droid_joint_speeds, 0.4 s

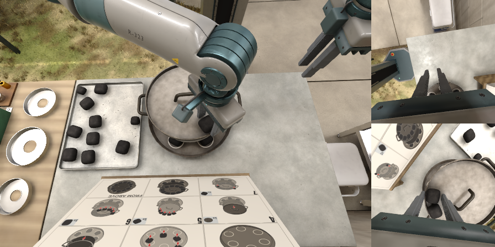R joints 102 30 -101 91 100 -85 118, 655 -153 966, 0 0 -100, -85 -53 0, 54. L joints 96 32 -80 114 -80 100 -8, 527 116 1026, 0 0 -100, 100 -1 0, 27. Torso joints 662. Camera 824 -205 1426, -34 -2 -94, 2 100 -3

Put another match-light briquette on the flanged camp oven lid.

[0.02, 0.00, 0.01, 0.00, 0.02, -0.02, -0.01, 0.57, 0.00, 0.00, 0.00, 0.00, 0.00, 0.00, 0.00, 0.79, 0.000]
